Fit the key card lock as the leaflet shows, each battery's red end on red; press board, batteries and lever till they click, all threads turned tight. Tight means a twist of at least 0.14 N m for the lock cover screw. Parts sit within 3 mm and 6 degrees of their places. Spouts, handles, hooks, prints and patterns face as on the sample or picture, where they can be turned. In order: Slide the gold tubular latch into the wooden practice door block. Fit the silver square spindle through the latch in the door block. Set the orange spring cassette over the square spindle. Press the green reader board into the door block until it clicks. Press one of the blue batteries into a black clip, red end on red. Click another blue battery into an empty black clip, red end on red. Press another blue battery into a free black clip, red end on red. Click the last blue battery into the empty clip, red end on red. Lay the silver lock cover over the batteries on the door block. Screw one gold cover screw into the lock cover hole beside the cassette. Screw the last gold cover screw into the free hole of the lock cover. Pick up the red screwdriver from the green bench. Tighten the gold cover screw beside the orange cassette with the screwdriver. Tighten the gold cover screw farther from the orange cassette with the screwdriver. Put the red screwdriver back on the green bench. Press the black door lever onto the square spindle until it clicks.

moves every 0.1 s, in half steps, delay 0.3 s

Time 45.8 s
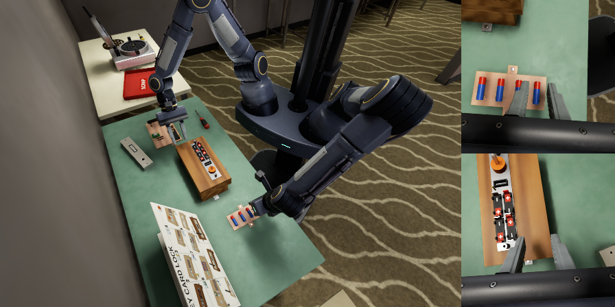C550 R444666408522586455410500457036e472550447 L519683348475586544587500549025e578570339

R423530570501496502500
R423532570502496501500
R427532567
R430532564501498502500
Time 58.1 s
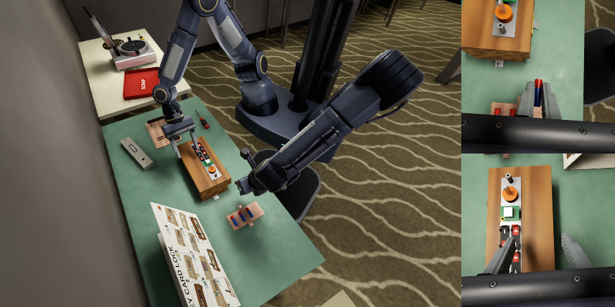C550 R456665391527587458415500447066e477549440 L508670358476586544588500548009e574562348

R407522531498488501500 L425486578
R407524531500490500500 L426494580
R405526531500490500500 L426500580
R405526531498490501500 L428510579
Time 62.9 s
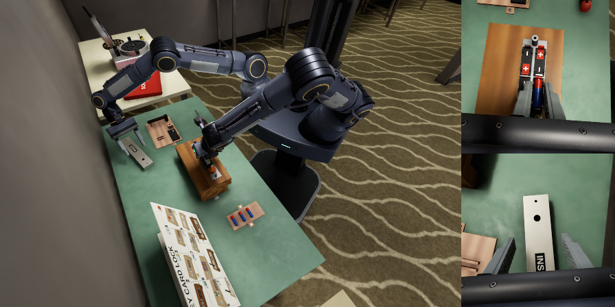C550 R395682411536585462428499430066e442592440 L470673399475586545587500549023e542569366

L502482499498500501500
L507466496
L515450486
L528446466
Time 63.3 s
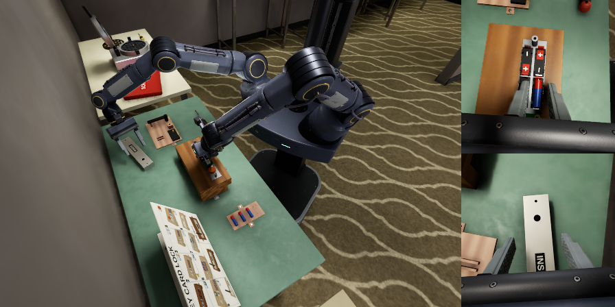C550 R395682411536585462428499430066e442592440 L470673399475586545587500549025e542569366

L545460443
L559480426
L565500419
L567514418
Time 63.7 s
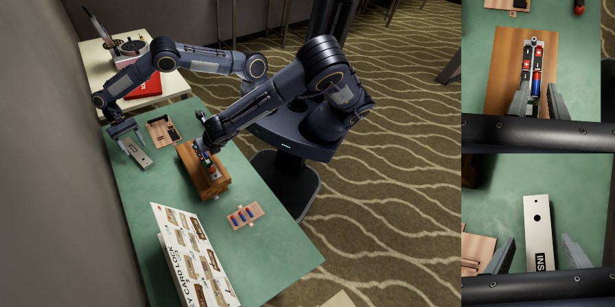C550 R395682411536585462428499430066e442592440 L474663394474586544587501549025e547563367

L567526416
L567532416
L563534419502500499500
L564538421
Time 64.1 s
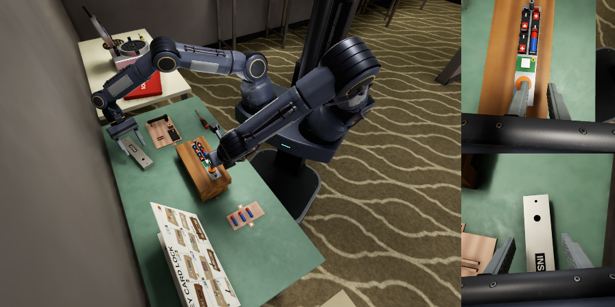C550 R395682411536585462428500430066e442592440 L487664377474586544587501549025e558561358

L564542421
L560544422
L559546425
L550542437
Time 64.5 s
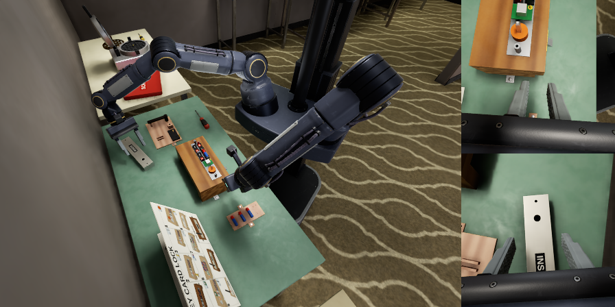C550 R395682411536585462428499430066e442592440 L500672360475585545587500549025e566564349

L538536455e519530470
L521522476
L510512491
hold
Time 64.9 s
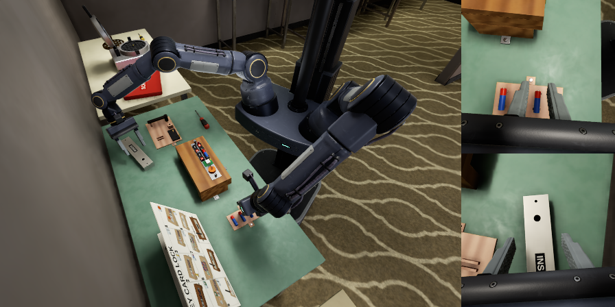C550 R395682411536585462428499430066e442592440 L510681346475586545587500549025e572571341

L502498499
L502498499
L502504499
L501518502
L500532500
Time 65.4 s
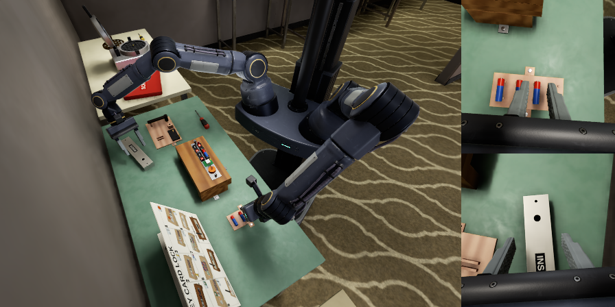C550 R395682411536585462428499430066e442592440 L512683343475586545587500549025e574573338

L502540499500502500500
L502534499
L502520501
hold
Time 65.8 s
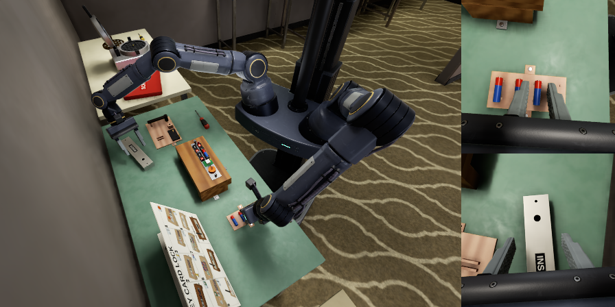C550 R395682411536585462428499430066e442592440 L512688343475586545587500549025e572576337

hold
hold
L502498499500500500474
hold
hold
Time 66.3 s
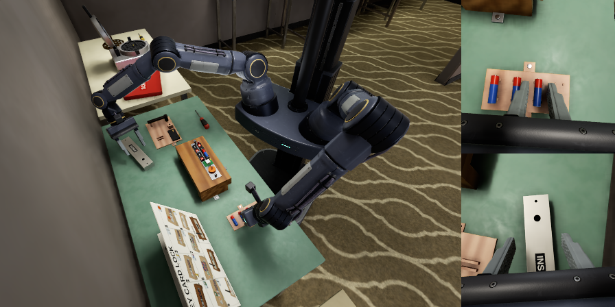C550 R395682411536585462428499430066e442592440 L512692343475586545588500548025e571579336

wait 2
L501498502
L501492502
L501478502
L498458507
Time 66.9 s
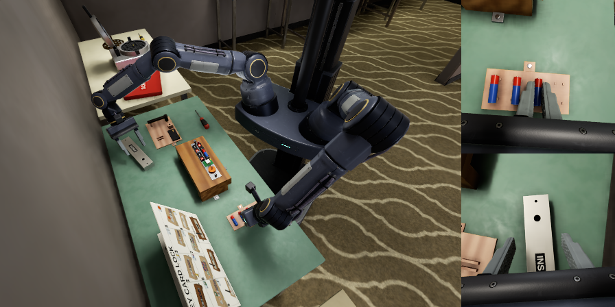C550 R395682411536585462428499430066e442592440 L512692343475586545588500548010e571579336

L489432520
L476418535
L464418553
L453432566
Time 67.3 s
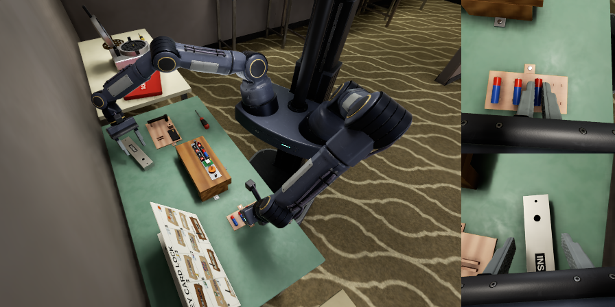C550 R395682411536585462428499430066e442592440 L512689344475586545588500548009e572576337

L446444576
L441456584
L441464584
L438472587
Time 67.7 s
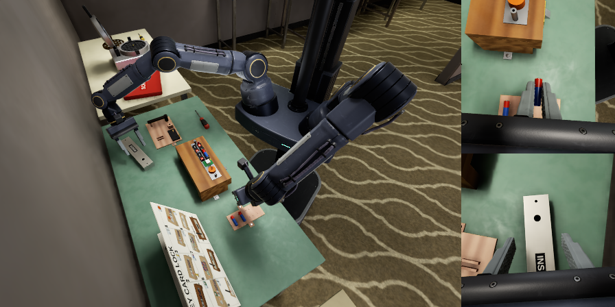C550 R395682411536585462428499430066e442592440 L506673352475586545588500548009e571565346

L439478589
L439486589
L439490589
L437496589e448510539
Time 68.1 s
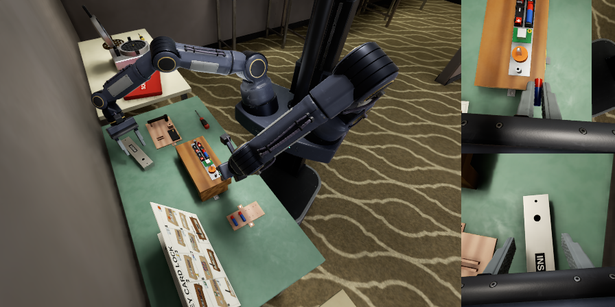C550 R395682411536585462428499430066e442592440 L492664371476586545588500548009e563561354

L437502589
L438508587
L441518584
L450526571
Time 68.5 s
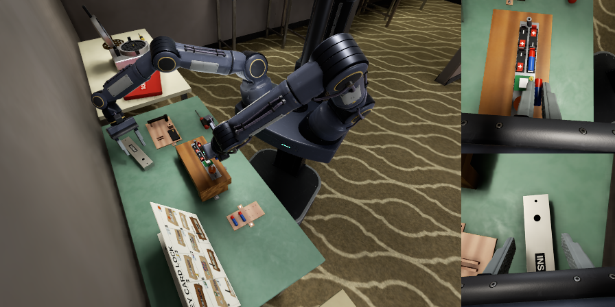C550 R395682411536585462428499430066e442592440 L479662389476586545588500548009e553561363

L469530546
L487524520
L498512507
L501502502
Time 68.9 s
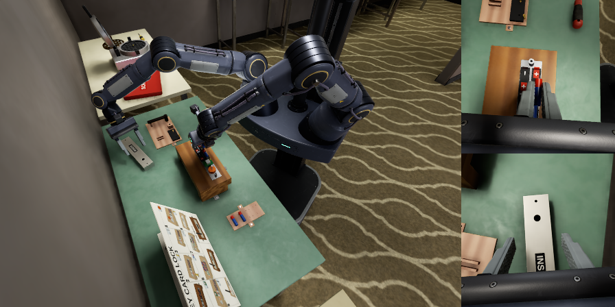C550 R395682411536585462428499430066e442592440 L466666406476586545588500548009e541566373

hold
hold
L502502499
L502506499
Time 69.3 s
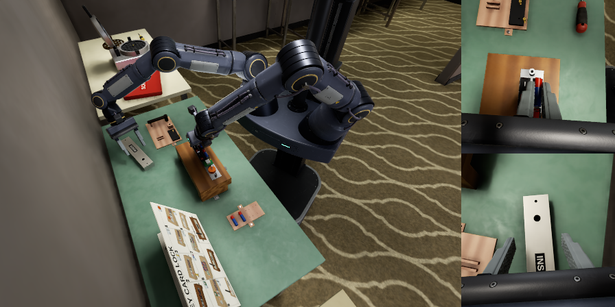C550 R395682411536585462428499430066e442592440 L464670409475586545588500548009e538568374

L502512499
L502514499
L502516499
L502516501
L502518501
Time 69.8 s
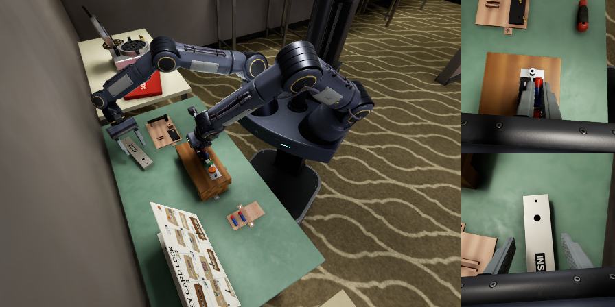C550 R395682411536585462428499430066e442592440 L464671409475586545588500548009e537569373

L502520501
hold
hold
L502516501
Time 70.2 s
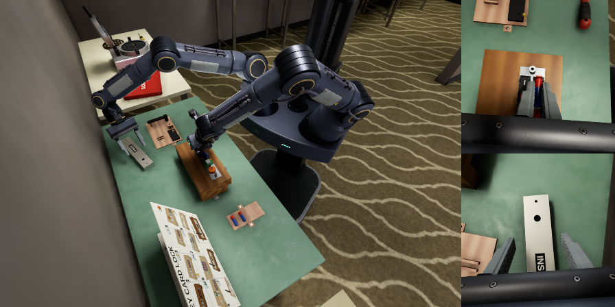C550 R395682411536585462428499430066e442592440 L464673409475586545588500548009e536571373

L502512501
L502508501
L502504501
hold
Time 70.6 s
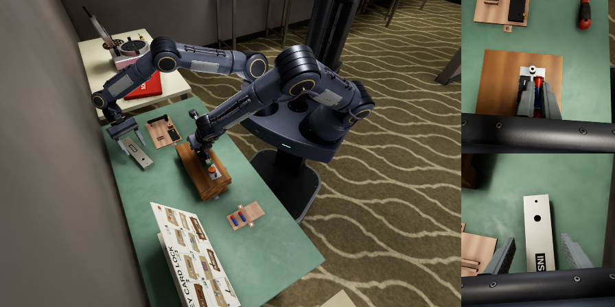C550 R395682411536585462428499430066e442593440 L464673409475585546588500548009e536571373

L502502501
hold
hold
L502498499500500500500
hold
hold
hold
L502498501500500500516
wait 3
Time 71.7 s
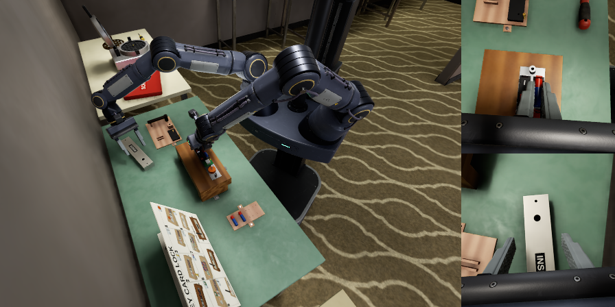C550 R395682411536585462428499430066e442592440 L464673409475585546588500548009e537571373

hold
hold
L502496499
L502484499498504501500
L507468496498512501500
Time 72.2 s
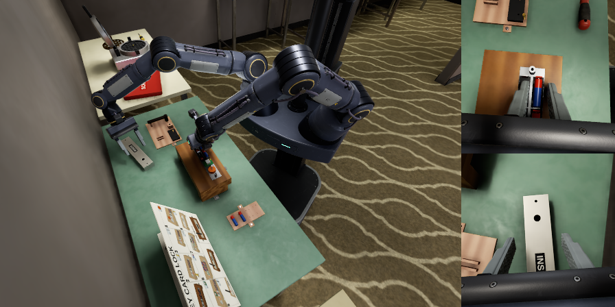C550 R395682411536585462428499430066e442592440 L464673409475585546588500548025e537571373

L515450486496530501500
L529444468494550500500
L543452445487570497500
L554470430481582497500
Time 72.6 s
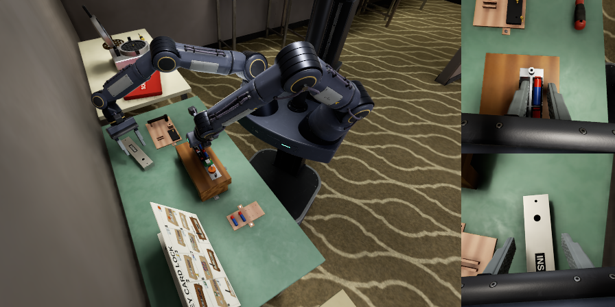C550 R395682411536585462428499430066e442592440 L464670409477586546589500545025e538569373

L554488424475588500500
L552500422472592505500
L550506423472594510500
L547512426474594513500
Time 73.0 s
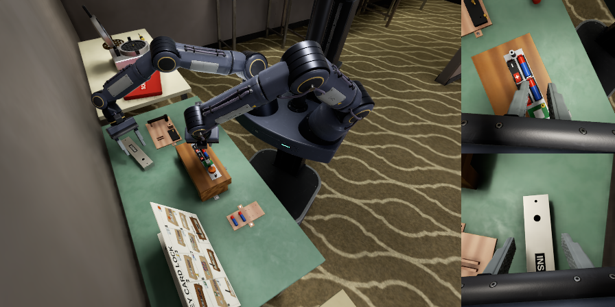C550 R395682411536585462428499430066e442592440 L473661397502591542600501494025e540567371

L545514428482596511500
L543516429490598509500
L544518431496598501500
L544520432502596491500
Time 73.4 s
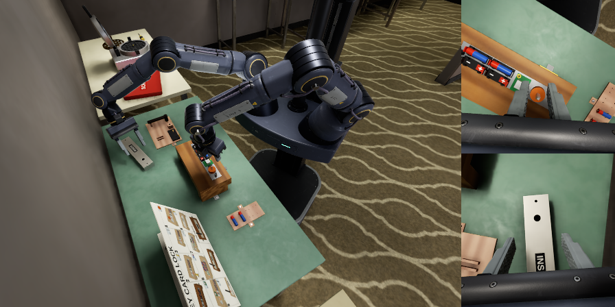C550 R395682411536585462428499430066e442592440 L483662381515597518575501434025e542566370

L544522432504598482500
L544524432500594475500
L544524432495592472500e484530488
L547528426490592470500
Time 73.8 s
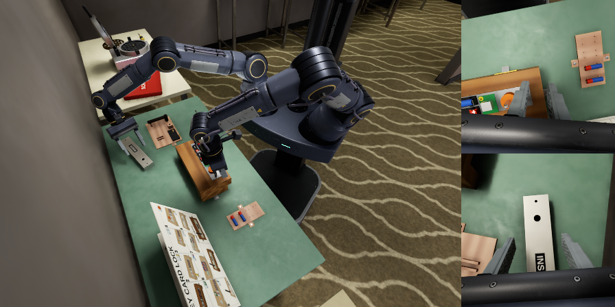C550 R395682411536585462428499430066e442592440 L490666368522597505523500403025e545568364

L547534419487592474500
L543540420486588479500
L535542429489576489500
L525540446493556496500
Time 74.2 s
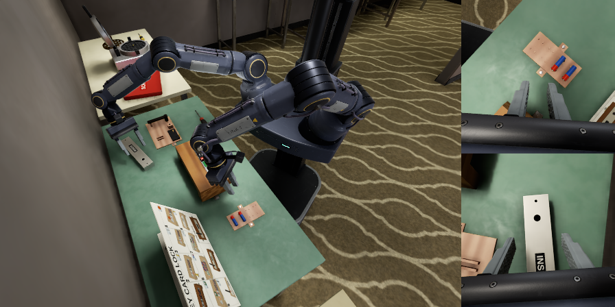C550 R395682411536585462428499430066e442592440 L499671354537591483459499409025e542573361

L517536464496538499500
L509524485498520501500
L505512495500508500500
L504502499
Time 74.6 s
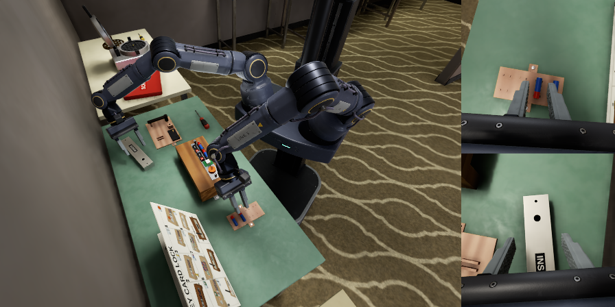C550 R395682411536585462428499430066e442592440 L506681338528585456416500446025e543573359

hold
hold
L501514502
L501530502
L500540500
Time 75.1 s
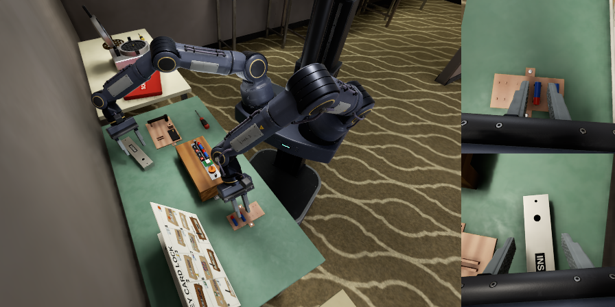C550 R395682411536585462428499430066e442592440 L507683337526585454413500451025e543574359

L502538499
L502522499
hold
hold
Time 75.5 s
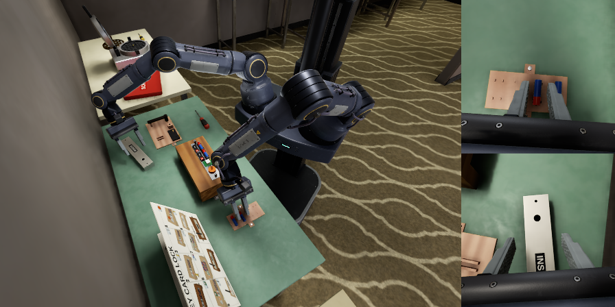C550 R395682411536585462428499430066e442592440 L507688337526585454413500451025e541578358

L502500501
L502500501500500500475
hold
hold
hold
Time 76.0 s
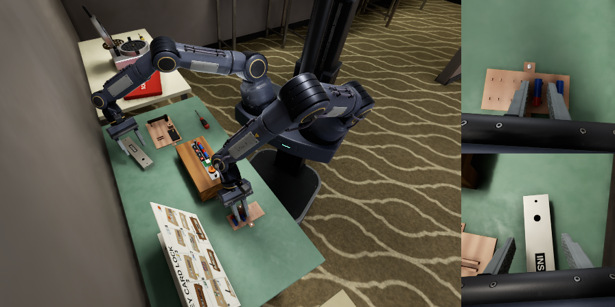C550 R395682411536585462428499430066e442592440 L507692337526585454413500451025e540580358

hold
hold
L502496499
L502484501500496500500
L503468503501486502500
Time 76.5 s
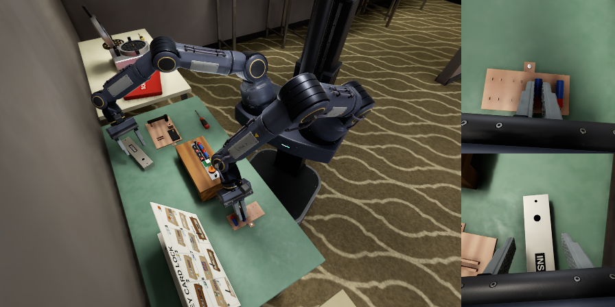C550 R395682411536585462428499430066e442592440 L507692337526585454413500451010e540580358

L499444513503464503500
L494428524505440505500
L482424542511420511500
L475432554513408519500e520488489
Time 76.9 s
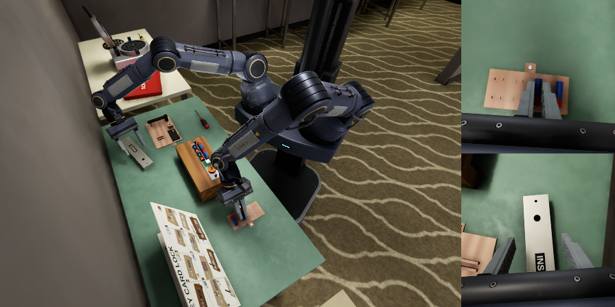C550 R395682411536585462428499430066e442592440 L507689337527585455415500448009e541578359

L466444561513404527500
L461456562511402532500
L457466563504402530500
L454470562498400525500
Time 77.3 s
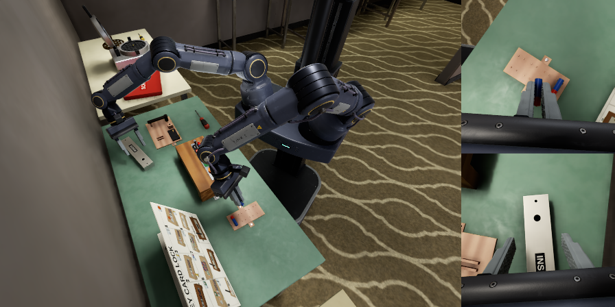C550 R395682411536585462428499430066e442592440 L504676343537589475445499417009e544574358

L455476564498396515500
L457480563500394506500
L457484565507396494500
L458486569513398488500
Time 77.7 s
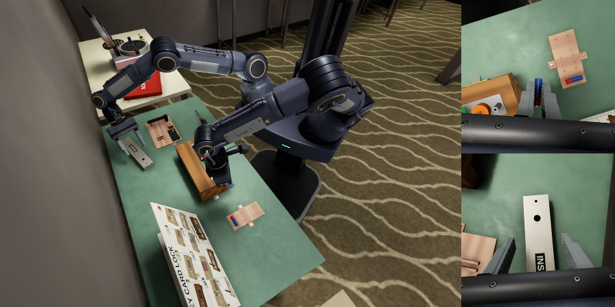C550 R395682411536585462428499430066e442592440 L496667356525597502512499401009e548569359

L457490571523400486500
L455494572528402488500
L447498574531400494500
L442504577531402500500
